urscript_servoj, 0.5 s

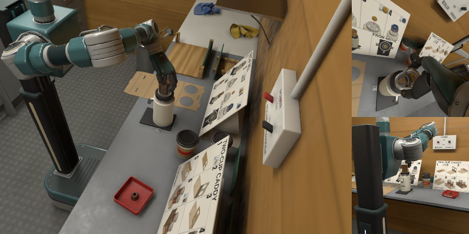R joints 114 6 -107 103 -99 94 -52, 489 78 231, 0 -1 -100, 83 -55 0, 67, tips 15 6 124, 24 88 126, 7 88 126, -10 40 66, -22 39 60. Torso joints 690. Base. Camera 689 -745 912, -12 68 -72, 96 25 8
servoj([1.9812, 0.1030, -1.8693, 1.8007, -1.7353, 1.6458, -0.9158])
rq_move(78)
set_thumb([0.015, 0.006, 0.124])
set_index([0.024, 0.088, 0.126])
set_middle([0.007, 0.088, 0.126])
set_ring([-0.010, 0.040, 0.066])
set_little([-0.022, 0.039, 0.060])
set_torso([0.690])
set_base([0.000, 0.000, 0.0000])

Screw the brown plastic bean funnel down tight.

servoj([1.9225, 0.4363, -1.8383, 2.0066, -1.9455, 1.0664, -1.8867])
rq_move(79)
set_ring([-0.010, 0.041, 0.066])
set_little([-0.021, 0.039, 0.060])
set_torso([0.691])
set_base([0.000, 0.000, -0.0003])
